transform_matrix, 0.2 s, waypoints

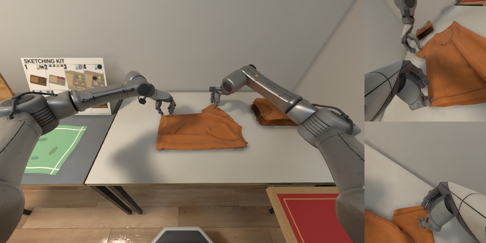R 774 -184 42, 0 8 -100, 100 0 0, 29, tips 15 28 134, 24 73 135, 6 73 135, -11 73 131. L 700 89 42, 3 -1 -100, -33 94 -2, 29, tips 15 -28 134, 25 -73 135, 6 -73 135, -11 -73 131. Base. Head 0 46. Camera 137 0 559, 69 0 -72, 0 -100 0
right matrix: -0.003 1.000 0.000 0.774 0.997 0.003 0.079 -0.184 0.079 0.000 -0.997 0.042; gripper: 0.029; thumb: 0.015 0.028 0.134; index: 0.024 0.073 0.135; middle: 0.006 0.073 0.135; ring: -0.011 0.073 0.131
left matrix: -0.944 -0.328 0.034 0.700 -0.329 0.944 -0.012 0.089 -0.028 -0.023 -0.999 0.042; gripper: 0.029; thumb: 0.015 -0.028 0.134; index: 0.025 -0.073 0.135; middle: 0.006 -0.073 0.135; ring: -0.011 -0.073 0.131
base: 0.000 0.000 0.000
head: 0.001 0.805

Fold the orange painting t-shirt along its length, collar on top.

right matrix: -0.004 1.000 0.001 0.774 0.997 0.004 0.080 -0.184 0.080 0.001 -0.997 0.031; thumb: 0.015 0.027 0.134; index: 0.024 0.074 0.135; middle: 0.007 0.074 0.135
left matrix: -0.982 -0.186 0.039 0.700 -0.186 0.983 -0.005 0.088 -0.037 -0.012 -0.999 0.032; index: 0.025 -0.074 0.135
